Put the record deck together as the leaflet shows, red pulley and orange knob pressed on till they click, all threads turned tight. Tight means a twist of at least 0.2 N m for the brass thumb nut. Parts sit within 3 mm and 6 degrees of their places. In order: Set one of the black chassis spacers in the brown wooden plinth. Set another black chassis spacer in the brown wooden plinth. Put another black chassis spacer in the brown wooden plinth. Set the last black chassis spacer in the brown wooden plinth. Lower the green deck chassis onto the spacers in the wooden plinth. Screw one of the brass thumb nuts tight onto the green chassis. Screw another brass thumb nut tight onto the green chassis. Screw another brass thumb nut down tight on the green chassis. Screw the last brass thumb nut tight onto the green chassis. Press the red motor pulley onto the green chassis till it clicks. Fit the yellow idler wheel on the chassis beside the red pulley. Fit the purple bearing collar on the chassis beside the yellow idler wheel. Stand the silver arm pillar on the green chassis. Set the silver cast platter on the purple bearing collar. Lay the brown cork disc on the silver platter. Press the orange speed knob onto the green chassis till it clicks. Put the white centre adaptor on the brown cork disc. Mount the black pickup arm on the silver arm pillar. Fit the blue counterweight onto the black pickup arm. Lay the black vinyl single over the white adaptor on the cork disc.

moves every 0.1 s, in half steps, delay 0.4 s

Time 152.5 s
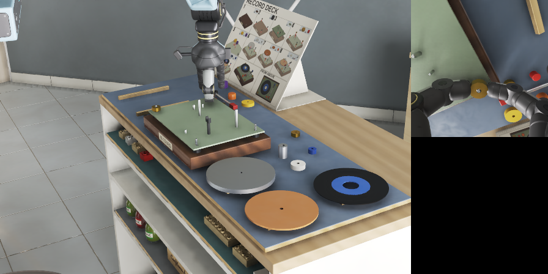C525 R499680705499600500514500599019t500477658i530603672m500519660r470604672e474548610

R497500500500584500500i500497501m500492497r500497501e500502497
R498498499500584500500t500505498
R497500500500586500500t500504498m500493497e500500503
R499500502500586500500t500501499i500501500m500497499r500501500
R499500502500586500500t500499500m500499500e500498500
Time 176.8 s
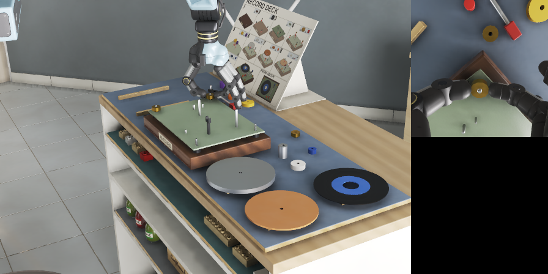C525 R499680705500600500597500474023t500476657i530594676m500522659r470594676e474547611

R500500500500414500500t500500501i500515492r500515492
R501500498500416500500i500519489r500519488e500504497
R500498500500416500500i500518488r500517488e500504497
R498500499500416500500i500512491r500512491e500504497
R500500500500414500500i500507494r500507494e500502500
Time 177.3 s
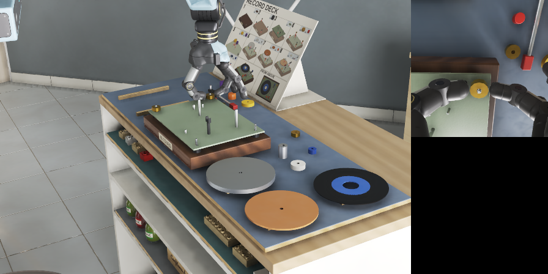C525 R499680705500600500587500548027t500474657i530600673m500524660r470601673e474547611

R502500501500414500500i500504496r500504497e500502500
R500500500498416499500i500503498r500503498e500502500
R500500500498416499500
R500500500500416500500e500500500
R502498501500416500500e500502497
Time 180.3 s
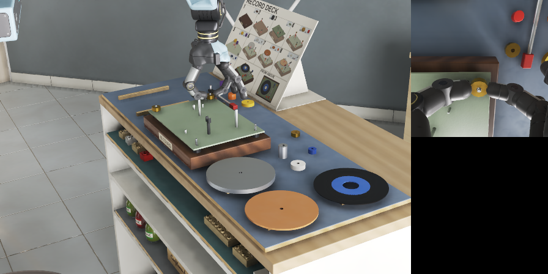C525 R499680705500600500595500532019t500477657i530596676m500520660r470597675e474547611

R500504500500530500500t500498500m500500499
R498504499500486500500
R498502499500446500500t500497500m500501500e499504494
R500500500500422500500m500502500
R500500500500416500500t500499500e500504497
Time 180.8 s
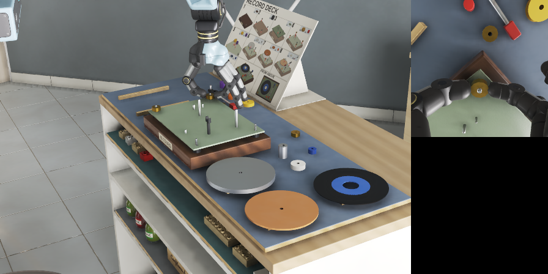C525 R499680705500600500594500467023t500476658i530597675m500522660r470599675e474547611

R500500500500416500500i500504498r500504498
R498500499500416500500i500515492r500514492e499504494
R500498500500416500500i500517490r500516490
R500500500500418500500i500516489r500516489e500504497
R502500501500418500500i500513490r500513490e500504497
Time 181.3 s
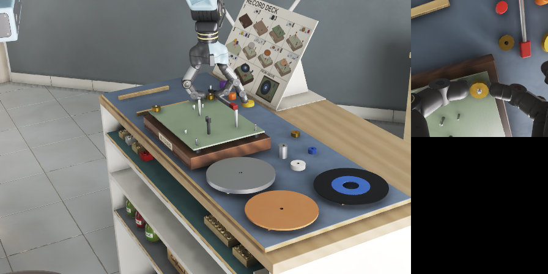C525 R499680705500600500598500521027t500473657i530597675m500524660r470599674e474547611

R500500500500416500500i500510492r500509493e500504497
R501498498500416500500r500506496e500500500
R500500500500418500500e500500500
R500500500500418500500i500502499r500501499e500502500
R500500500500418500500t500501500m500499500e500502500
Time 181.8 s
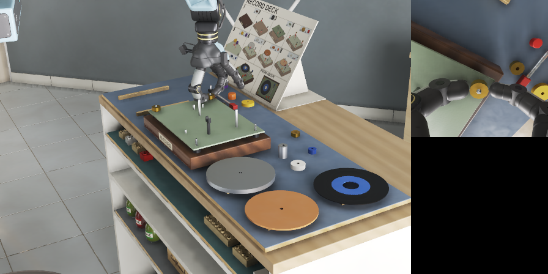C525 R499680705500600500556500583027t500473657i530620661m500524660r470620660e474548610

R500500500500444500500t500505500m500496500
hold
Rm500496500
R500500500500500500500t500501499m500496498
Rt500511494i500499501m500481489r500500499
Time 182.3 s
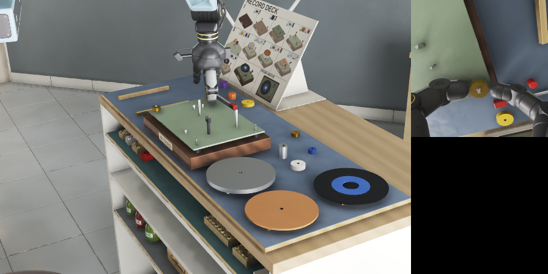C525 R499680705500600500491500600027t500474657i530625657m500524660r470622659e474548610

Rt500520488i500495504m500468478r500497503
Rt500524485i500492507m500464473r500494505
Rt500523486i500492507m500466475r500493505
R500496500500502500500t500521488i500492506m500468479r500491507
R500496500500516500500t500518491i500492506m500472484r500492506e500500500
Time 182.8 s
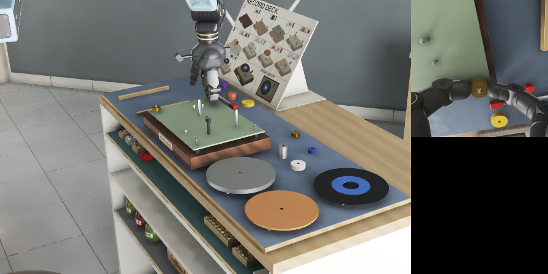C525 R499681705500600500481500598019t500477657i530622660m500519659r470619662e474548610

R500498500500534500500t500515493i500490506m500477488r500492505
R500498500500546500500t500511495i500495503m500481491e500500500
R499498502498548499500t500513493i500498501m500479488r500499501
R499500502500548500500t500516491i500498501m500475485r500505497e500500500
R500500500500548500500t500518490m500472483r500507496
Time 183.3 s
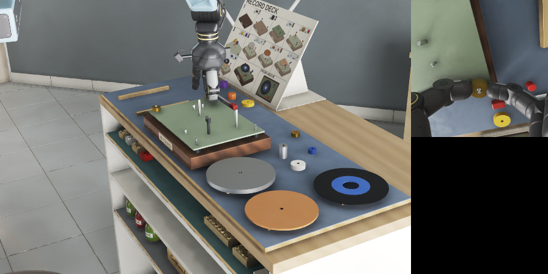C525 R499681705500600500489500599017t500478657i530608670m500519659r470609670e474548610

R500498500500548500500t500520488m500470480e500502497
R500498500500548500500t500521487i500498501m500467478
R500498500500548500500t500522486m500466476r500502499e500500497
R499498502500548500500m500467477
R499498502500548500500t500519488i500498501m500470480e500498500
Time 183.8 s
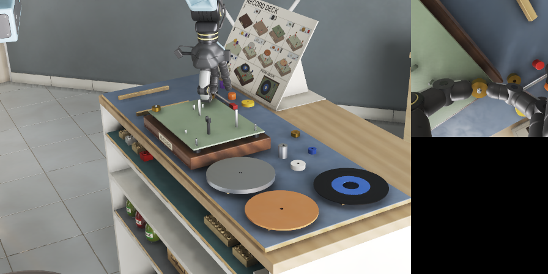C525 R499680705500600500532500595017t500478657i530602673m500519659r470605672e474548610

R499498502500546500500t500516491i500496502m500474485r500498501
R500498500500546500500t500515492m500477487r500499500e500500500
R500498500500548500500t500512493m500480489
R500498500500550500500t500515492i500499500m500477487r500504497e500500500
R500500500500548500500t500517491m500474484r500507496
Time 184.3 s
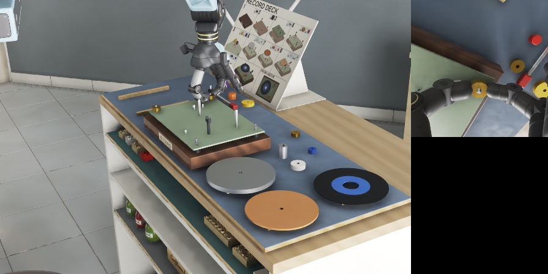C525 R499680705500600500569500572017t500478657i530600674m500518659r470606672e474548610

R500500500500548500500t500519489m500471481e500500500
R500500500500548500500t500520488i500499500m500469479
R500500500500550500500i500498500e500500500
R500498500500548500500i500498501
R500498500500538500500
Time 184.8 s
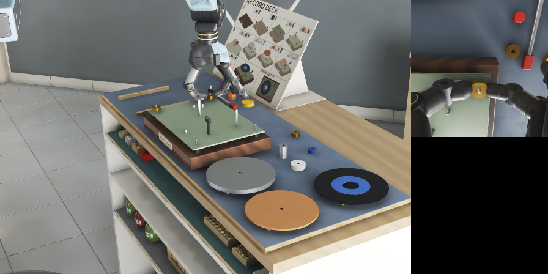C525 R499680705500600500593500537017t500478657i530597676m500519659r470603674e474548611

R500500500500526500500e500500500
R500500500500520500500
R500500500500496500500
hold
hold
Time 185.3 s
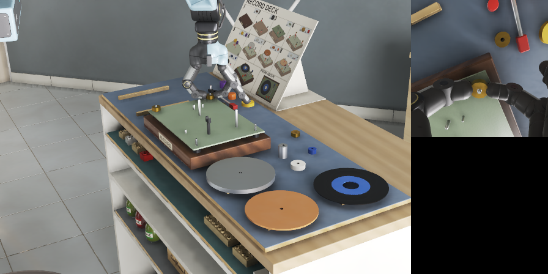C525 R499680705500600500600500500017t500478657i530595676m500519659r470607671e474547611

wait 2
Rt500514492m500477486
Rt500504498m500492497
R500498500t500499500m500499500
Rm500499500
Rm500500499
Rt500500499m500500499
Rt500497499m500502499
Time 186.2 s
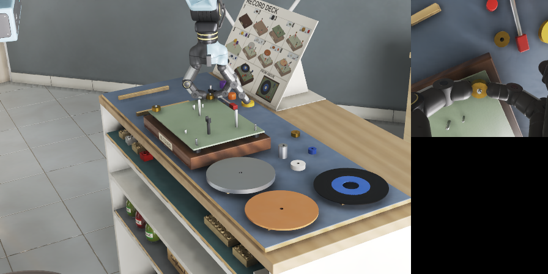C525 R499680705500600500600500500018t500478657i530595677m500519659r470607671e474547611

Rt500494500i500511494m500505500r500507495
Rt500494500i500517491m500506500r500511491
Rt500497501i500520487m500504501r500509493
Rt500500501i500516489m500501500
Ri500513490r500513489
Ri500509493
hold
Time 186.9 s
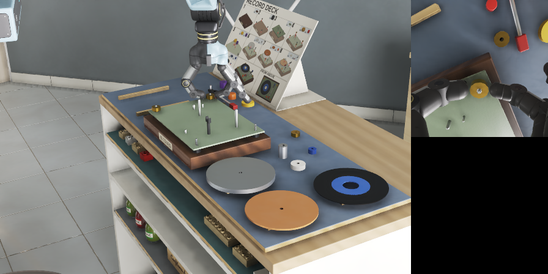C525 R499680705500600500600500500030t500472657i530604672m500525660r470611668e474547611

Ri500502498
Ri500501499r500503497
R500496500r500503497
R500482500
R501468498t500498500m500502500r500503497
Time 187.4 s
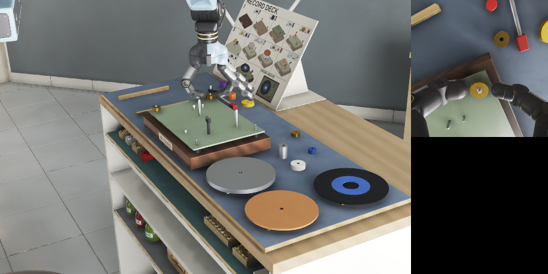C525 R499680705500600500600500500032t500472658i530624658m500526660r470620661e474547611

R507454493500494500500e493476485
R520454485500486500500r500503497
R545468468500472500500r500507494
R567488454499460502500r500507494e492504473
R581498445499450502500r500505496e493520468
R585500442500446500500r500503497e493524468
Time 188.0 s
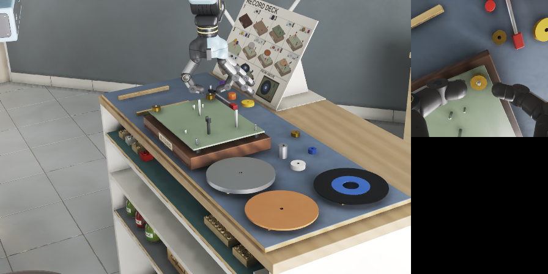C525 R499674705500600500600500501034t500471658i530624657m500527660r470618663e473543610

R587498439500444500500e492520470
R587500439498444499500e495526477
R590500439498444499500r500503497e494542474
R589502440500444497500e497542480
R587502439500444497500r500504496e500538490
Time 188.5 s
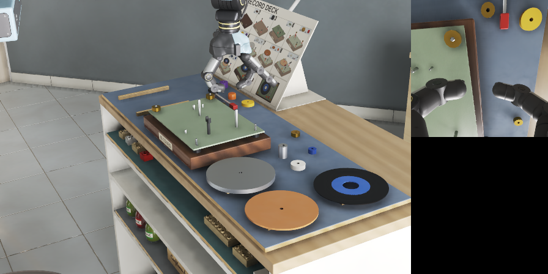C525 R516670693499600500593501537035t500470658i530624657m500528660r470623659e471544602

R588508442498444499500
R588526442498446499500
R581548445498448499500
R564564457500458497500e507560522
R542570471500472497500e505560521
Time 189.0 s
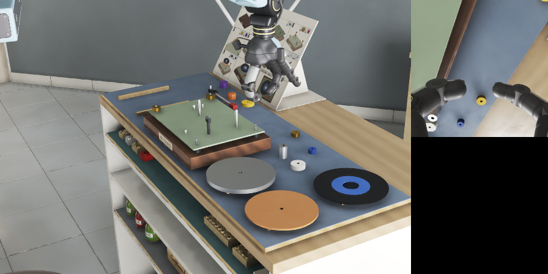C525 R539670677499600500563500578035t500470658i530624657m500528660r470622659e470554597

R522556486e501546513
R507536497498496496500
R499516502
hold
hold
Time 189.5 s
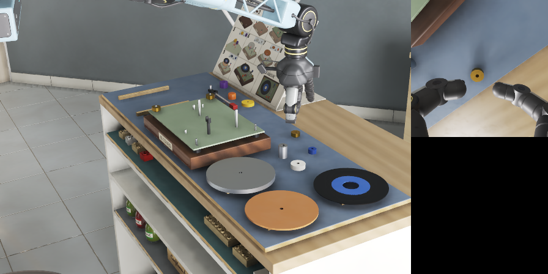C525 R557683664498600500527500596035t500470658i530624657m500528660r470622659e471568602

R500500500500500500500
hold
hold
R499506502
R498514503502500501500
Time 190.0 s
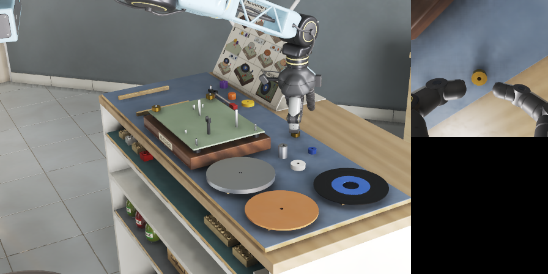C525 R558688664500600499525501597035t500470658i530624657m500528660r470622659e471571603

R498526503
R500530500
R498526499
R498518499t500502500m500498500r500503498
R500510500t500505500m500495500
R500506500
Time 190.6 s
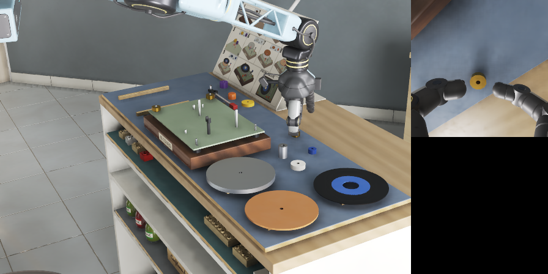C525 R558691664499600500525500597035t500470658i530624657m500528660r470622659e472573604

Rt500504500m500495500
Rt500503500m500495500
Rm500495500
R500498500t500503500m500495500
R500484500t500499500m500499500
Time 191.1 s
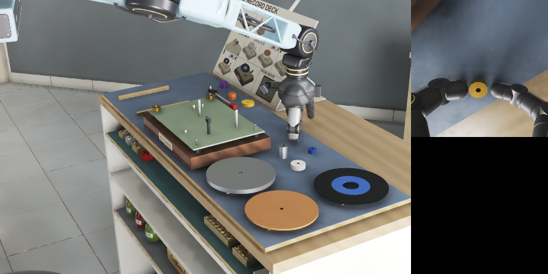C525 R558695664499600500525500597028t500473658i530624657m500524660r470624657e472575605

R497462498t500501499i500498502m500497498r500498502e497480483
R486432492t500503498i500493506m500494497r500493506e493458465
R469410481500498500500t500504497m500493496r500493506e487432446
R444400465499496502500t500504498i500492506m500494497r500492506e472414422
R418410449499496502500t500505498i500492506m500493497r500492506e457418401
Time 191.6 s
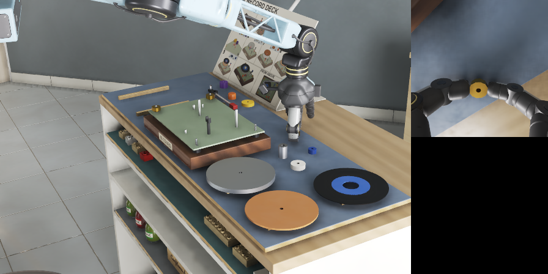C525 R557694664499600500525500597022t500475658i530624657m500520661r470624657e472574604

R401436440500496503500i500492506r500492506e448428397
R397466437500494503500i500492505r500492505e447450406
R415498450i500492505r500492505
R443516467500496503500i500492505r500492505
R470528484i500492504r500492505
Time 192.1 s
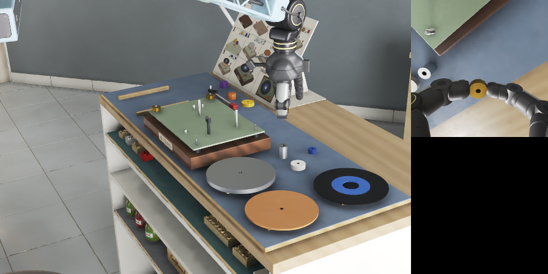C525 R547673658500600499523501597020t500476657i530615665m500519659r470615665e466557588

R489526495500500503500r500493504
R497516498
Ri500495502
hold
R500500500
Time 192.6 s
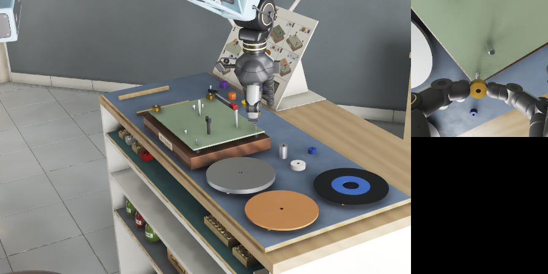C525 R529672647500600500519500598020t500476657i530602673m500519659r470603673e457550572

hold
R502502501
R502504501e498512496
R500506503e498512496
R500506500e502508501
R500508500
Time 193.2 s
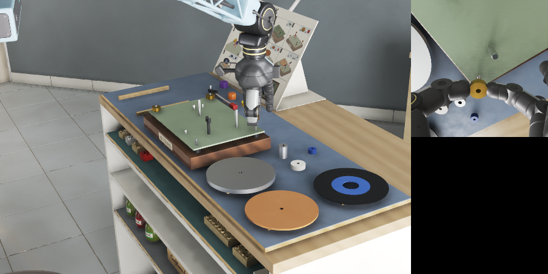C525 R528674646499600500520500598020t500476657i530595676m500519659r470598675e457551572

R500510500
R500512500
R500510500
R499512502
R499510502
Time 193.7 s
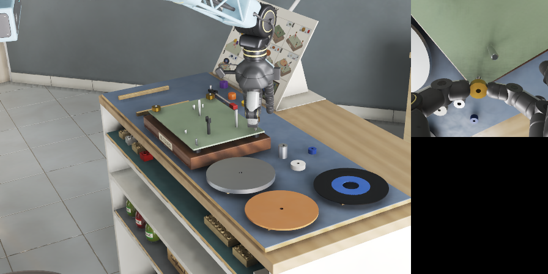C525 R529676647499600500520500598020t500476657i530595676m500519659r470598675e457554572

R500512500
R500510500
R499512502
R499510502
R500498500
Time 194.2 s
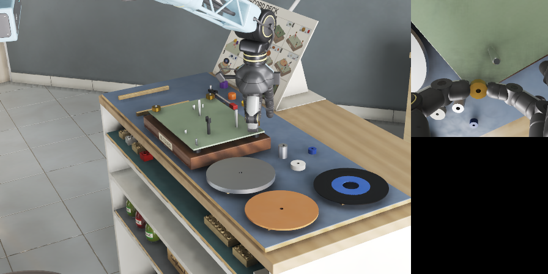C525 R529679647499600500520500598020t500476657i530595676m500519659r470598675e457555573

R499498502
hold
hold
hold
hold
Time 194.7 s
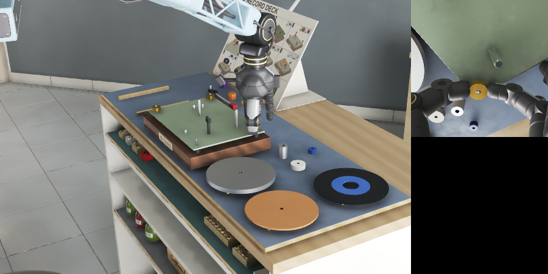C525 R529680647499600500520500598019t500476657i530595676m500518659r470598675e458556573

Rt500504499r500499500
Rt500502500m500497499
R500500500t500499500m500499500r500501500
R503498500t500503501i500524486m500501501r500519489
Rr500519488
R503500500500504500500t500503499i500523485m500496499r500520485
R502500501500532500500t500505497i500504496m500491496r500506495e506478512
R502502501500564500500t500507496i500496503m500488494r500495504e518436537
R500500500500584500500t500506497i500492506m500491495r500492506e527402563
R500498500500592500500i500496503m500492497r500492506e530390585
